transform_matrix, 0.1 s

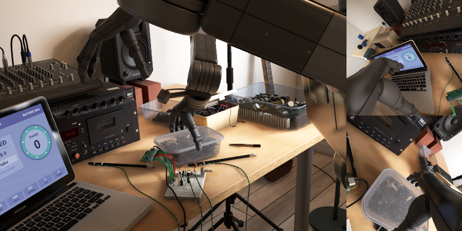R 378 -249 52, -5 -5 -100, 52 -86 1, 96, tips 15 -22 117, 21 116 118, 4 117 118, -13 116 117, -28 109 99. L 501 -52 286, 0 0 -100, -100 0 0, 96, tips 15 12 123, 21 -106 124, 4 -106 125, -13 -107 122, -28 -104 102. Camera 324 667 442, 9 -94 -33, -100 -7 -7
right matrix: 0.855 0.516 -0.054 0.378 0.514 -0.856 -0.045 -0.249 -0.069 0.011 -0.998 0.052; gripper: 0.096; thumb: 0.015 -0.022 0.117; index: 0.021 0.116 0.118; middle: 0.004 0.117 0.118; ring: -0.013 0.116 0.117; little: -0.028 0.109 0.099
left matrix: 0.001 -1.000 -0.001 0.501 -1.000 -0.001 0.002 -0.052 -0.002 0.001 -1.000 0.286; gripper: 0.096; thumb: 0.015 0.012 0.123; index: 0.021 -0.106 0.124; middle: 0.004 -0.106 0.125; ring: -0.013 -0.107 0.122; little: -0.028 -0.104 0.102

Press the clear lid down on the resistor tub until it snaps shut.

right matrix: 0.855 0.515 -0.055 0.378 0.514 -0.857 -0.043 -0.250 -0.069 0.009 -0.998 0.052; thumb: 0.014 -0.016 0.120; index: 0.021 0.109 0.121; middle: 0.004 0.116 0.119; ring: -0.013 0.113 0.118; little: -0.028 0.110 0.099
left matrix: 0.001 -1.000 -0.002 0.502 -1.000 -0.001 0.003 -0.052 -0.003 0.002 -1.000 0.286
